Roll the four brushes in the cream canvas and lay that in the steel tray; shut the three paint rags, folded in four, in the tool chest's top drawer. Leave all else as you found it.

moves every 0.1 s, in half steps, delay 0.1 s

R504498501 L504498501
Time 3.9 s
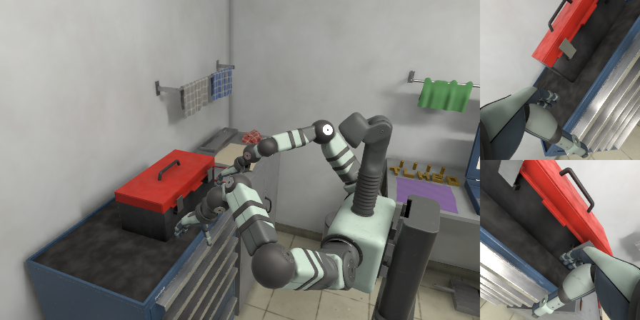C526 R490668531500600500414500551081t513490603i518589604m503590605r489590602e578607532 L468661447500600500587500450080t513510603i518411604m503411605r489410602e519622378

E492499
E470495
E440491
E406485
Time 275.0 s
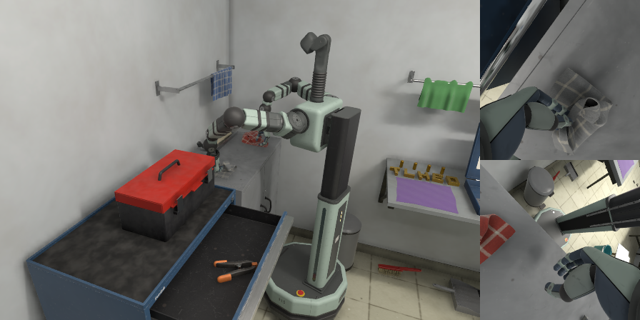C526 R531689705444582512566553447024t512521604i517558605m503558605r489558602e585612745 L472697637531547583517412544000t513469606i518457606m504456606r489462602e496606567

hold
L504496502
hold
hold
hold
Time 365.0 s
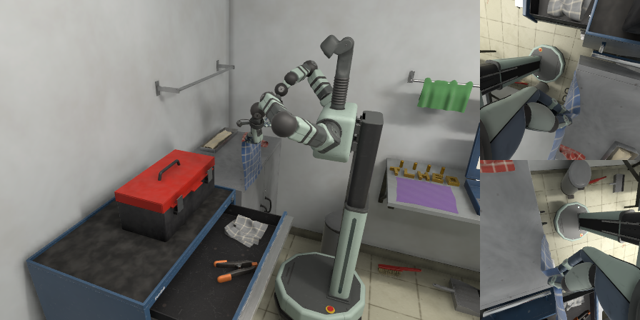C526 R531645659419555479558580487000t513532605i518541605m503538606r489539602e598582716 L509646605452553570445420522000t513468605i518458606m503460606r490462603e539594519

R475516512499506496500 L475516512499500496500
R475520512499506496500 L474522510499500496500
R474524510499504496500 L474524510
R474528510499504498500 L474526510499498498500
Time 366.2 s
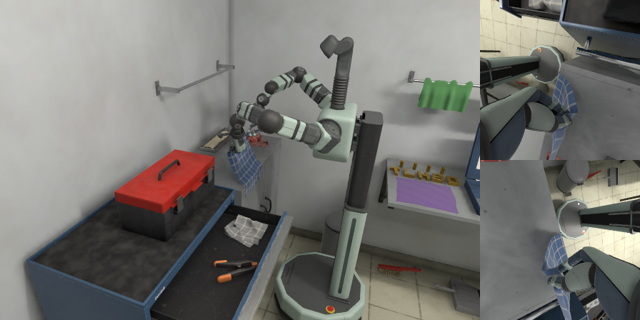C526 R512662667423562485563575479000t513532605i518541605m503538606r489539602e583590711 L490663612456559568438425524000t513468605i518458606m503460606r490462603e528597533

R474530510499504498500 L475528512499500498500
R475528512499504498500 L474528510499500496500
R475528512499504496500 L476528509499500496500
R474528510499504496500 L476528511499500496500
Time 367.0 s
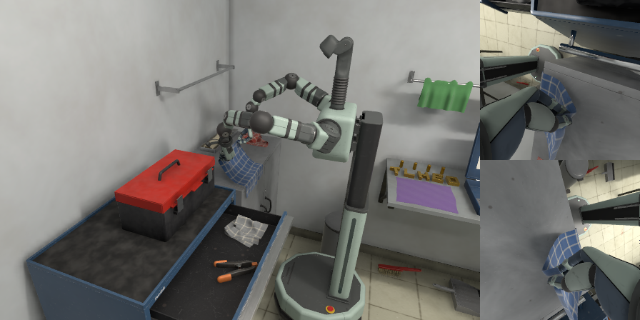C526 R500676671425566489566571474000t513532605i518541605m503538606r489539602e573599706 L478676617459562567435429526000t513468605i518458606m503461606r490462603e522603546

hold
hold
hold
hold
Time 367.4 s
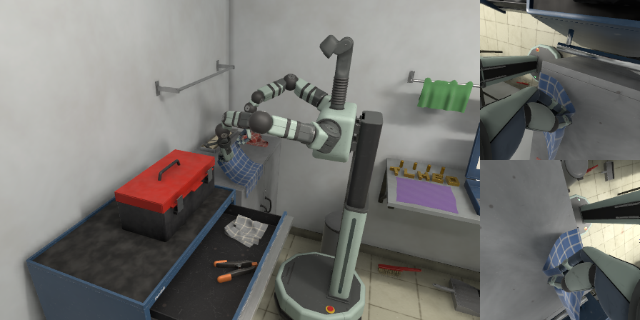C526 R499676671425566490566571474000t513532605i518541605m503538606r489539602e572599706 L477676617459562567435429526000t513468605i518458606m503461606r490462603e521603546

hold
R503500503
hold
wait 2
R499498503 L498498501
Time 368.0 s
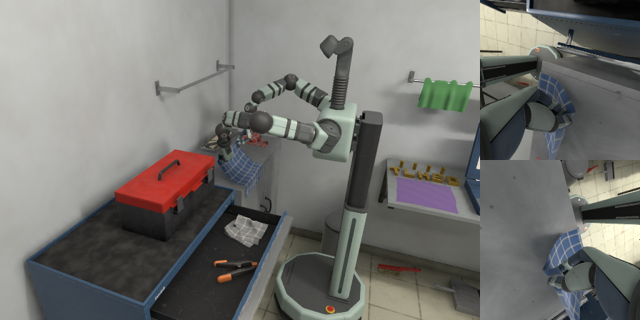C526 R499676672425565490566571474000t513532605i518541605m503538606r489539602e572599706 L477676617459562567435429526000t513468605i518458606m503461606r490462603e521603546

R493498505 L494500502
R487500505 L489500504
R485502506 L486500508
R484500508 L484500508
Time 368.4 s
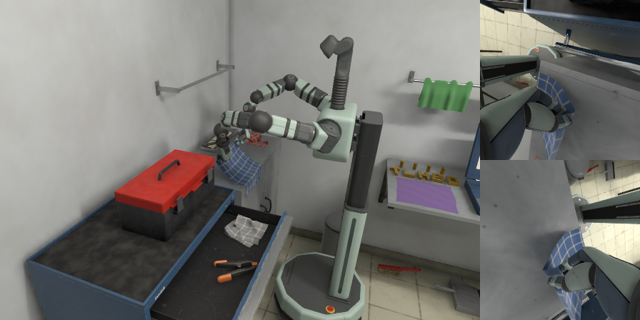C526 R497676673425565490566571474000t513532605i518541605m503538606r489539602e571599705 L475676618459562567435429526000t513468605i518458606m503461606r490462603e521603548

R484500508 L483500506
R486500508 L483500506
R486500508 L486498508
R488498507 L490498506
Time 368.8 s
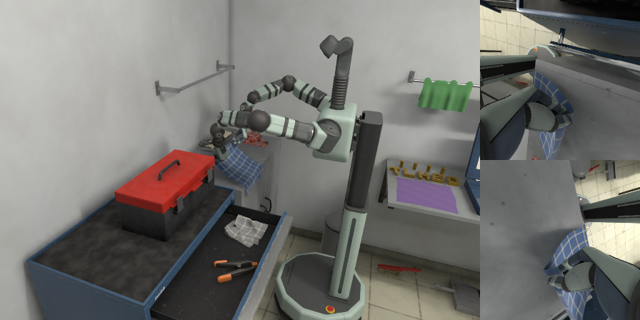C526 R493677674425566490566571474000t513532605i518541605m503538606r489539602e569600702 L471677619459562567435429526000t513468605i518458606m503460606r490462603e520604552

R493498503 L493500503
R498498501 L496500501
R503500501
hold
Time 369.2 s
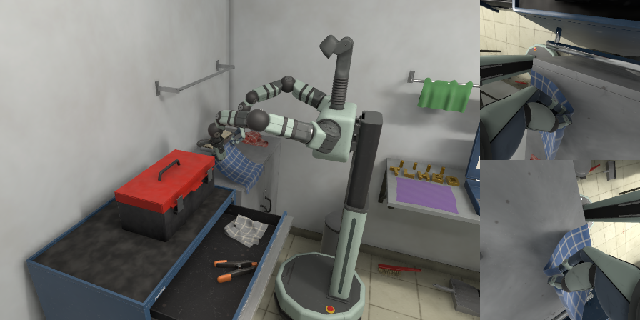C526 R491677675425566489566571474000t513532605i518541605m503538606r489539602e568601701 L469677620459562567435429526000t513468605i518458606m503461606r490462603e520604554

R503498501
hold
hold
hold
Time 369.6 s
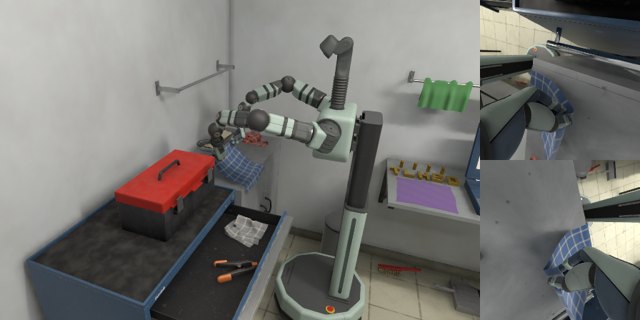C526 R491677675425566490566571474000t513532605i518541605m503538606r489539602e568601701 L469677620459562567435429526000t513468605i518458606m503461606r490462603e520604555

hold
hold
hold
hold
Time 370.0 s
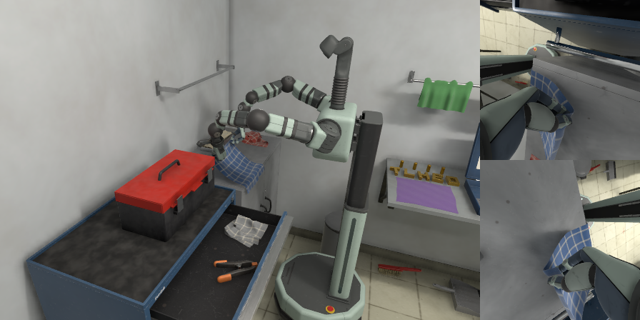C526 R491677675425566490566571474000t513532605i518541605m503538606r489539602e568601701 L469677620459562567435429526000t513468605i518458606m503461606r490462603e520604554

hold
hold
R499500503 L498498501
R495500504 L493498505
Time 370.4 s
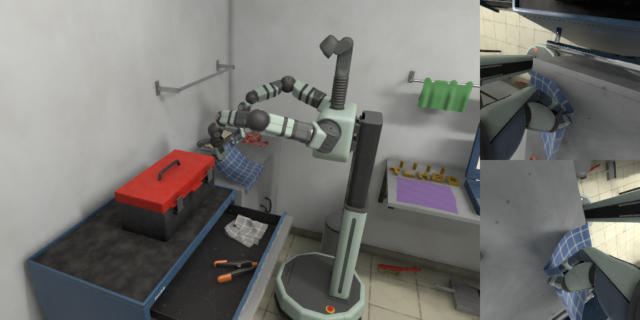C526 R490677675425565490566571474000t513532605i518541605m503538606r489539602e568601701 L468677620459562567435429526000t513468605i518458606m503460606r490462603e520604555

R495504504 L488500507
R501508502 L484502508
R510510498 L491504505
R518512495 L503506501
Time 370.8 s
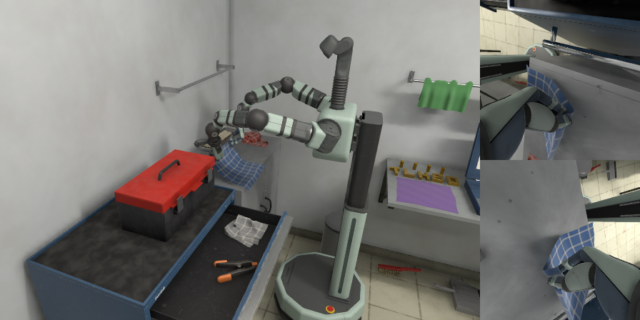C526 R490679676425566490566571474000t513532605i518541605m503538606r489539602e567602700 L465677622459562567435429526000t513468605i518458606m503460606r490462603e519605559

R523514493 L516508496
R527512492 L524512491500500500500
R528508489 L528512489
R528502489499502498500 L530510488
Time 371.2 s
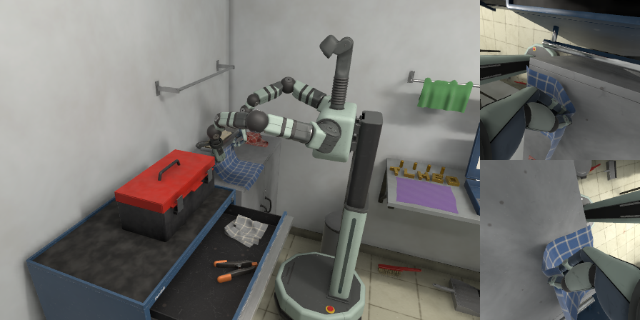C526 R495681674425566490566571474000t513532605i518541605m503538606r489539602e569603704 L469680620459562567435429526000t513468605i518458606m503461606r490462603e519606555

R529498491 L532506488499500498500
R531496490 L532502488
R532496490499500498500 L534498489
R532496490 L534496489
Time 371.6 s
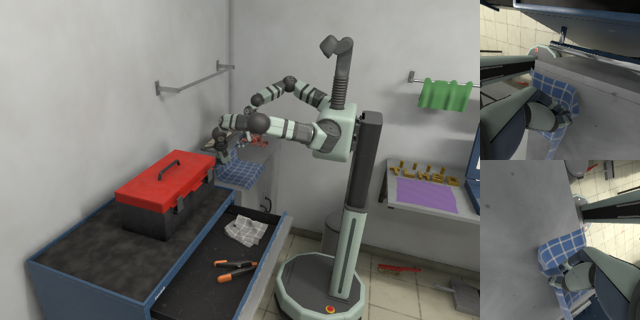C526 R500681672426566490566570473000t513532605i518541605m503538606r489539602e571602706 L475681618460563567434430526000t513468605i518458606m503460606r490462603e520606550

R532498488 L535496486499500498500e503504480
R532502488e508508514 L535498486e503506480
R530506488499500498500 L534500487499500498500e504504481
R531508490 L534504487e504504483
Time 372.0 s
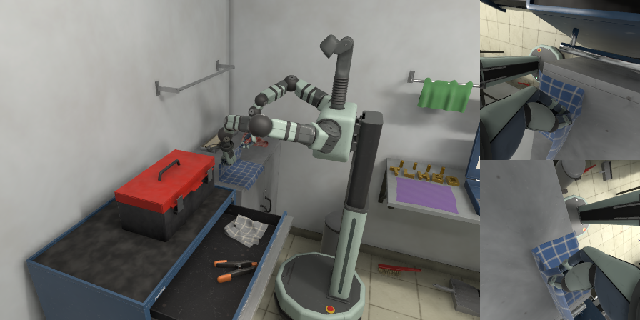C526 R506681669426567490567570473000t513532605i518541605m503538606r489539602e574602709 L482681615460563567433430526000t513468605i518458606m503461606r490462603e521606544

R531508490 L534506489499502498500e504504483
R531506490497500499500 L534506489e504504483
R531508490 L534508487499500498500e504506483
R531510490499500498500 L534510487e504510481
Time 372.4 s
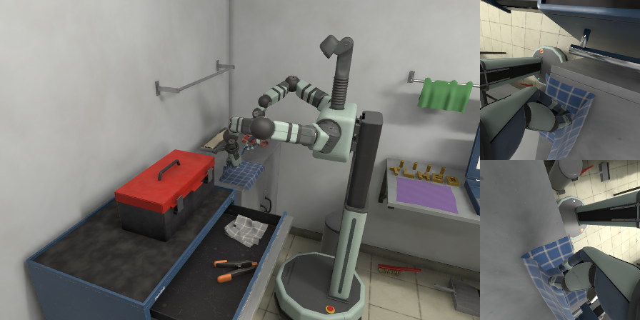C526 R512683667427567489567569472000t513532605i518541605m503538606r489539602e576603711 L489683613461564567433431527000t513468605i518458606m503461606r490462603e522606539

R528510489 L532510488
R528510489 L530510488499500498500
R527512492 L530512488
R525514493499500498500 L529514491
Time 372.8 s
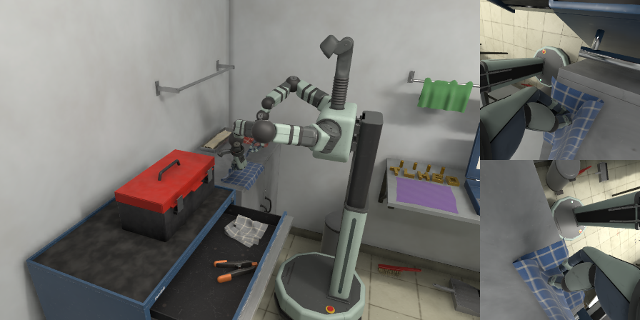C526 R518686665427568489568568472000t513532605i518541605m503538606r489539602e577603713 L495685610462565566432432527000t513468605i518458606m503461606r490462603e524608535

R525514493 L527516492
R525514493 L527516492499500498500
R524512491 L526514490
R522512491499500498500 L526512490
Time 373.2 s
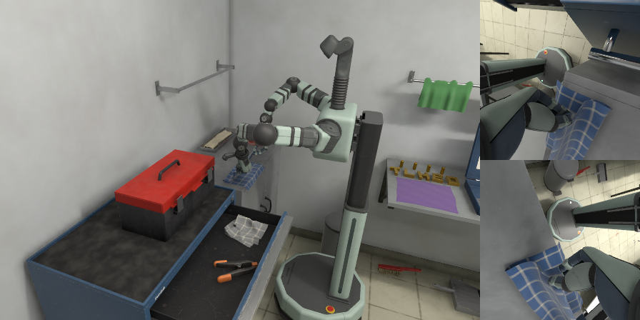C526 R523689663428568489568568472000t513532605i518541605m503538606r489539602e577605714 L500689609462565566431433528000t513468605i518458606m503461606r490462603e525610532

R519510493 L522510491
R516508496 L518508495
R510504498
hold
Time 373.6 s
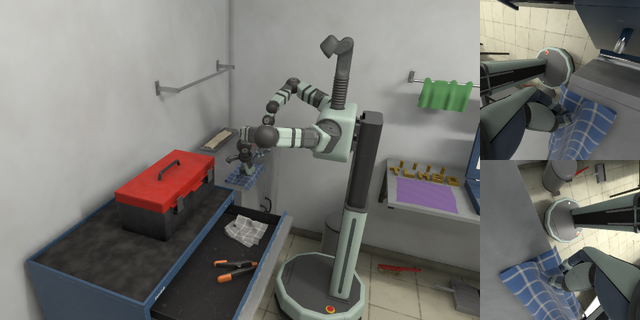C526 R526691662429569489569567472000t513532605i518541605m503538606r489539602e578606715 L504691607462565566431433527000t513468605i518458606m503461606r490462603e525611530

hold
hold
R506504498 L506504498
R509510496 L511510496
R516516496 L515516494
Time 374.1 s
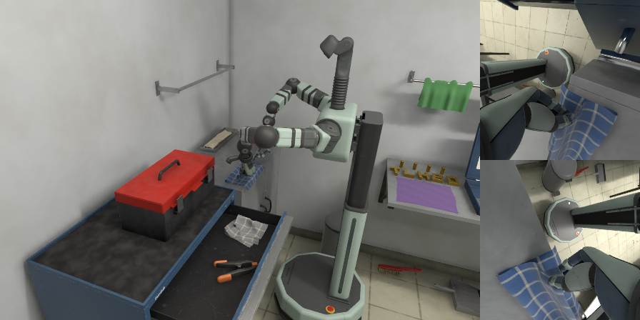C526 R527692662429569489569567472000t513532605i518541605m503538606r489539602e578606715 L505692607463565566431433528000t513468605i518458606m503461606r490462603e525611530

R518520495 L517520494
R518520495501500502500 L516520496
R518520495 L516520496501500502500
R514520497501500504500 L515520494501500504500
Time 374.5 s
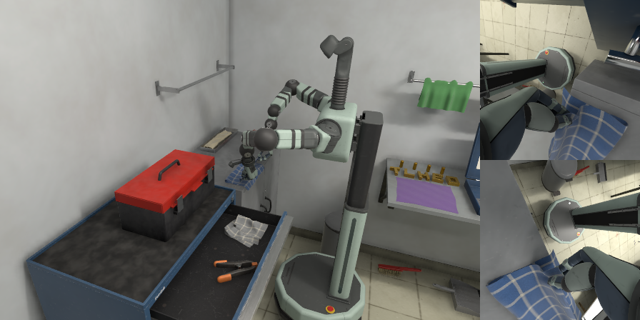C526 R529696661428569489568568472000t513532605i518541605m503538606r489539602e577609715 L507696606462565566431433527000t513468605i518458606m503461606r490462603e525613529

R513518495 L513516495501500504500
R511514496501500504500 L512512498
R508510499 L508510499501500502500
L504506499
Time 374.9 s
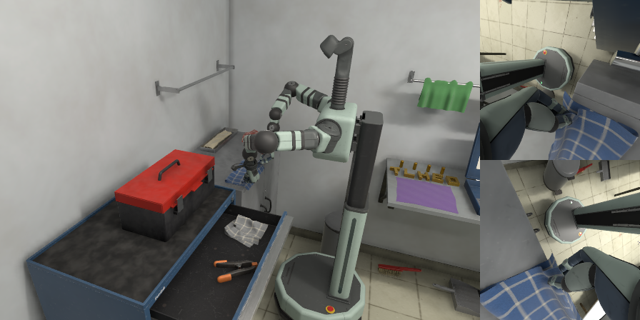C526 R532700660426567490567570473000t513532605i518541605m503538606r489539602e576612715 L510700605461564567433431527000t513468605i518458606m503461606r490462603e526616528

L502500499
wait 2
Rt501513495i499493497m500498498r500501500 L503498501501500502500t501488495i499507497m500503498r500498500
R504500499501500502500t500504498i500503500m500507500r500508501 Lt500497498i500498500m500495500r499490501
Rt500493499i500513501m500513501r500513501 L504500499501500502500t500508499i500489500m500485500r499484500
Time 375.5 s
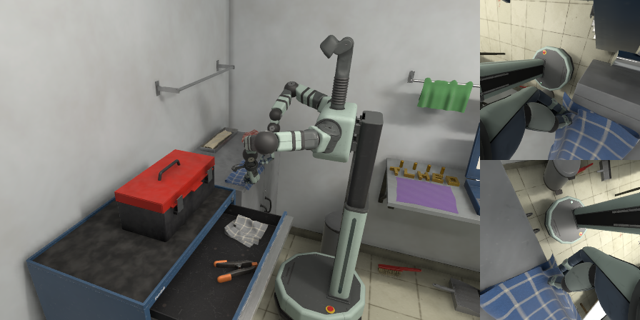C526 R532700660426567490567569473000t513532605i518541605m503538605r489539602e576612715 L510700605461563567433430527000t513468605i517457606m503460606r490461602e526616527

R504500499501500502500t500489499i500515500m500515500r499516500 L504500499501500502500t500511500i500486500m500483500r500484500
R503498501501500504500t500488500i500514500m500512500r501511500 L504498500501500502500t500512500i500487499m500486499r501489500
Rt500493500i500507499m500508499r501508499 L503498501501500504500t500507500i500493500m500494500r501494499
Ri500502500 Lm500498500
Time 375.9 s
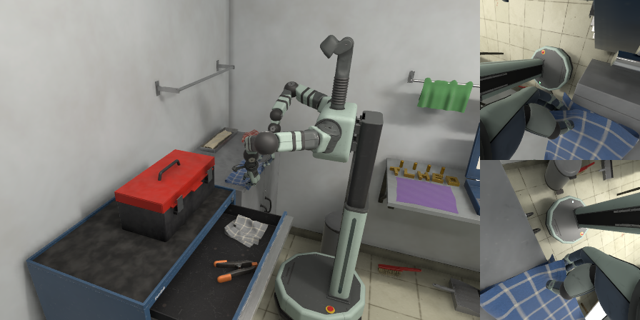C526 R532701660425566490565571474018t513524604i518555605m503553605r489554602e576612715 L510700605460562567434429526019t513476605i517445605m503444605r489444603e526616527

R502500499501500502500m500502500r500502500 L504500499501500502500
hold
hold
hold
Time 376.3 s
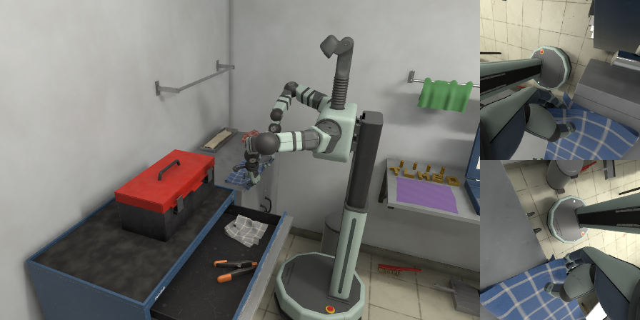C526 R532701660424565491565572474024t513521604i518557605m503557605r490558602e576612715 L510700605459561567435428526024t513479604i517442606m503442605r490442602e526616526

R506498500499500503500 L506498500501500502500
R512496498500500506500 L510496498501500504500
R517496494503500507500 L515496494503500507500
R519496493503500507500 L519494493504500509500
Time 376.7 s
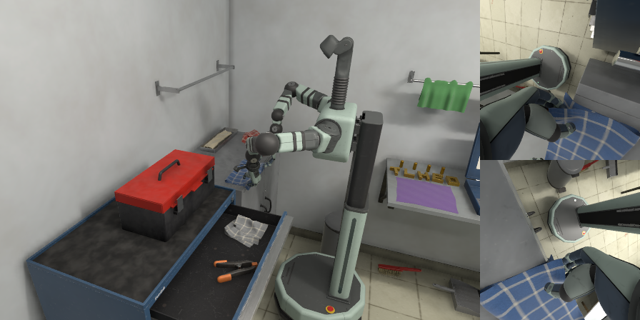C526 R533700660423563491563574474024t513521604i518557605m503558605r489558602e577612716 L511700605458560568437427525024t513479604i517442606m503442605r490442602e527617525

R521494492503500507500 L521494492503500507500
R521492494503500507500 L521492494503500507500
R523488493502500506500 L523488493502500506500
R525484493501500504500 L525484493501500504500
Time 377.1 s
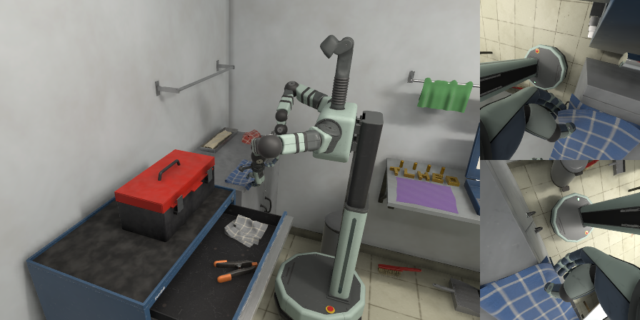C526 R537699658419559492559577476024t513521604i518557605m503558605r489558602e577611716 L515699603454556569441423524024t513479604i517442606m503442605r490442602e529617522

R521484492 L521484492
R518484491e501504502 L517484494
R516484485499498498500e505562518 L513482495499500498500
R513484491499498496500e514618531 L512482498
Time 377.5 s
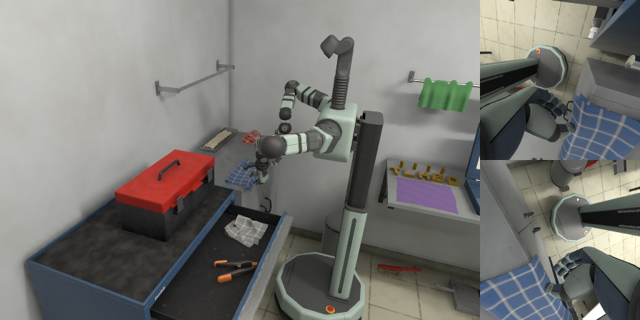C526 R541695656419558492558578477024t513521604i518557605m503558605r489558602e577610716 L519695601454555569442422523024t513479604i517442606m503442605r490442602e531616519

R512482498e517634521 L515482499499500498500
R509482507499500498500e517622506 L514484497497500497500
R505488507500502500500e511572500 L509488496
Re504524500
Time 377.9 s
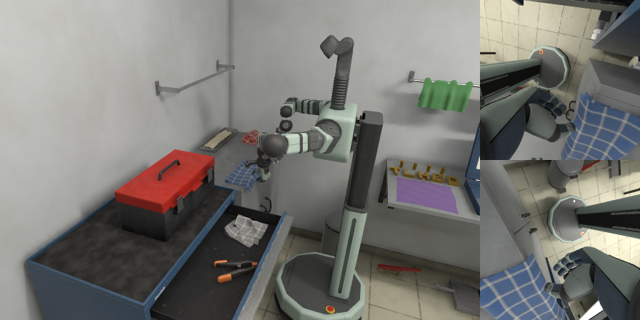C526 R543692656420560491560576476024t513521604i518557605m503558605r489558602e581638720 L521692601455557569441423525024t513479604i517442606m503442605r490442602e532614518

hold
hold
hold
R503498501
B500500495
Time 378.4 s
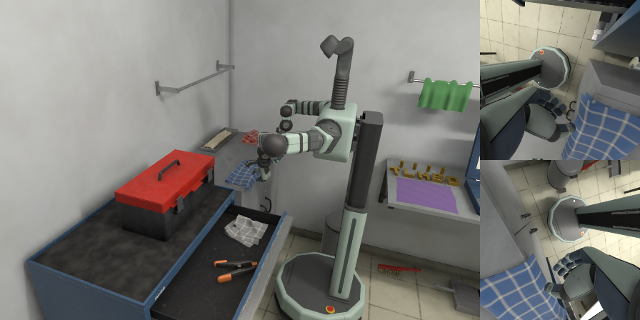C526 R543692656420560492560577476024t513521604i518557605m503558605r489558602e581638719 L521692600455557569440424524024t513479604i517442606m503442605r490442602e532614518

L503498501 B500500483
B500500466
B500500451
B500500440
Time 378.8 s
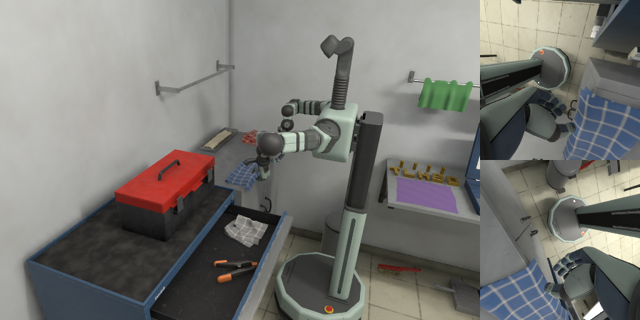C526 R545692660420560496558577473024t513521604i518557605m503558605r489558602e586638721 L521692605458557571442423527024t513479604i517442606m503442605r490442602e528614523

B500500434
B500500432
B500500436
B500500444
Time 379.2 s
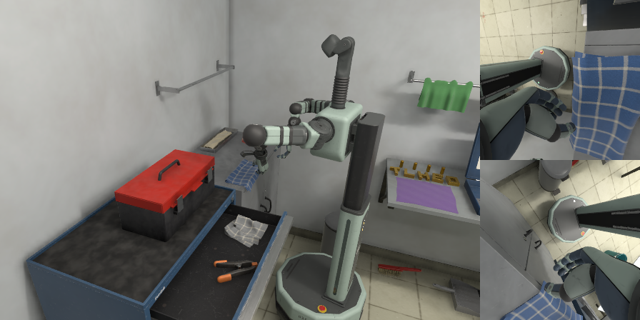C526 R559692676421560513551577461024t513521604i518557605m503558605r489558602e615638727 L523692628475557578449424539024t513479604i517442606m503442605r490442602e511614548

B500500456
B500500471
B500500488
hold
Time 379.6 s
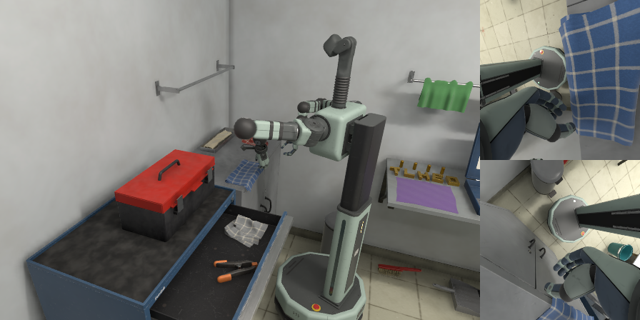C526 R567692683423560522547577456024t513521604i518557605m503558605r489558602e625638728 L526692640483557580454424545024t513479604i517442606m503442605r490442602e506614558

hold
hold
hold
hold
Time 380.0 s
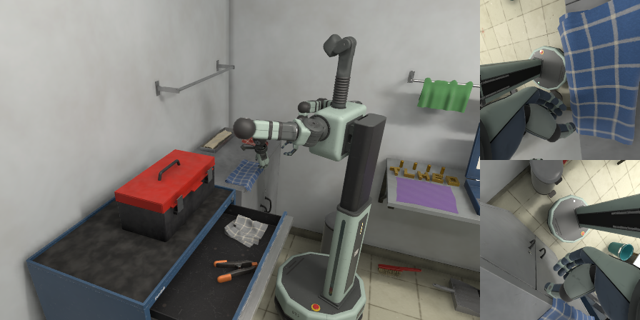C526 R567692683423560522546577456024t513521604i518557605m503558605r489558602e626638728 L526692640484557580454423545024t513479604i517442606m503442605r490442602e506614559

R510498507 L501496504493502501500t500503500i500497500m500497500r500497500
R515496516e524484508 L498492510486502502500
R522494526e541474514 L497488517477504502500t500502500
R529492534e550468513 L495486521470506503500
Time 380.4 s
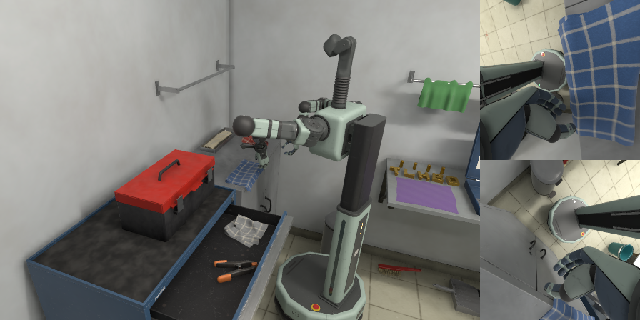C526 R568692684423560522546577456024t513521604i518557605m503558605r489558602e628637729 L526691640484561578455426549028t513481604i517440606m503440605r490440602e505612563

R531492536e558472512 L494486522469506505500
R531492536e562474511 L494486522469504505500
R530490535e562472508 L494486520467504503500
R528490536e558470503 L494484520467506503500
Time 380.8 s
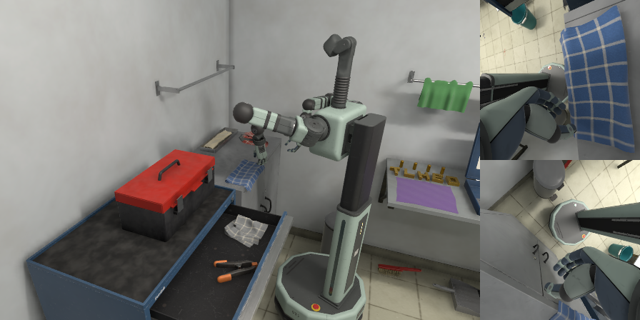C526 R574690692423560522546577455024t513521604i518557605m503558605r489558602e640630732 L524689645486577563458438566030t513482604i517439606m503439605r490439602e505603581

R528492536e557474502 L492486521469506505500
R530492535 L492488521469506505500
R530490535 L494492520470510503500
R530492535 L496496520474516502500e541484579
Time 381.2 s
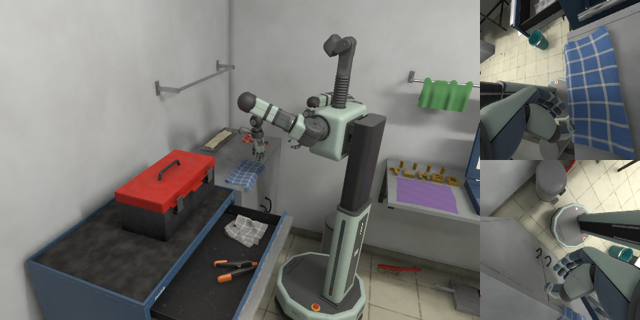C526 R580689700423560522546576455024t513521604i518557605m503558605r489558602e653625732 L522687649486589543463455581030t513482604i517439606m503439605r490439602e510598600

R527492535 L496504520480522502500e546482572
R527490535 L495508518483526502500e543490567
R527490535 L497510517484528501500e545494562
R527492532 L497512517486528500500e547496560
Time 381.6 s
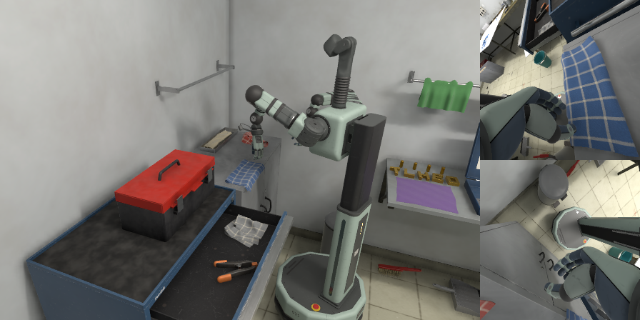C526 R586687709423560522546576455024t513521604i518557605m503558605r489558602e665624730 L521688653490595529477469592030t513482604i517439606m503439605r490439602e519595615

R527492532 L495512518487530501500e548502557
R527490535 L495512518487530501500e546510555
R527490535 L497512517486528500500
R529492534 L497512517486528500500
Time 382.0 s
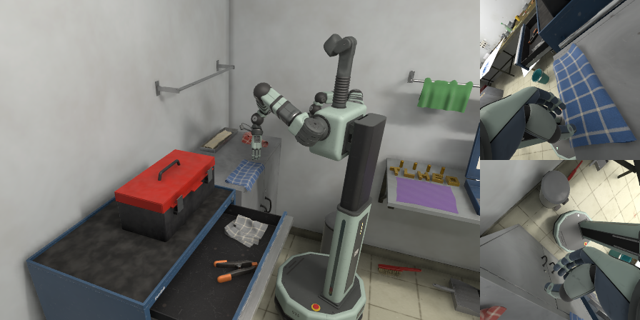C526 R593685718423560522546576455024t513521604i518557605m503558605r489558602e676624726 L521691658496598519500481598030t513482604i517439606m503439605r490439602e531595630

R527492532 L495514515484528501500
R527490532 L495514515484530501500
R526490533501500501500 L497512517486530500500
R526492533 L498510515487528501500
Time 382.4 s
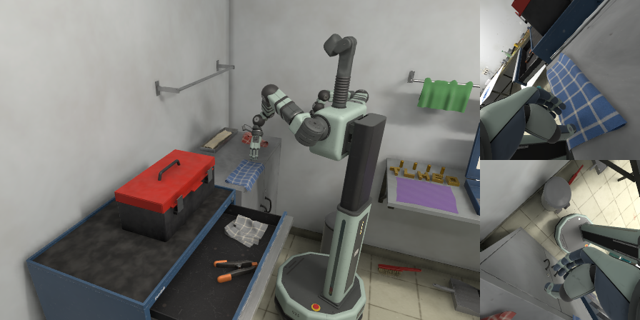C526 R598684724423560522547576455024t513521604i518557605m503558605r489558602e681624724 L520694661499600509519491598030t513482604i517439606m503439605r490439602e539599638

R522494526 L498510513489522502500
R516494518 L497506508493516501500
L497504503497508500500
R501496499
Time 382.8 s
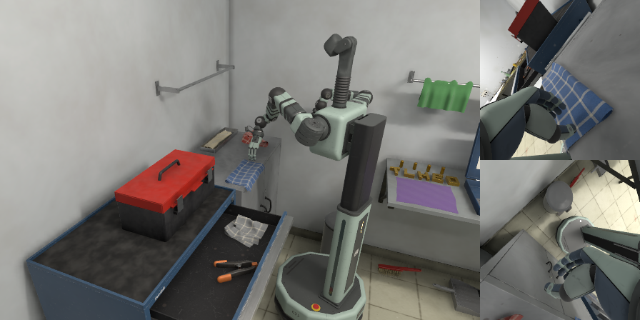C526 R603683731423559522546577455024t513521604i518557605m503558605r489558602e686624722 L519696665500600501536500593030t513482604i517439606m503439605r490439602e548604644

L500500494500500500500
L502498496
hold
hold
